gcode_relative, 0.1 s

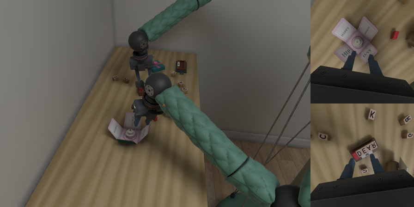R 726 -362 93, -14 -11 -98, -98 -8 15, 46. L 691 -34 100, 26 -14 -95, -86 -48 -16, 38. Base. Camera 606 608 717, 5 -78 -63, -99 -10 5

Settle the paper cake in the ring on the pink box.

T1 G91 G1 X-4.1 Y-18.9 Z0.3 A-1.0 B-1.5 C3.9 S46.1
T2 G91 G1 X5.1 Y-0.4 Z-1.0 A-0.9 B0.8 C1.5 S38.0
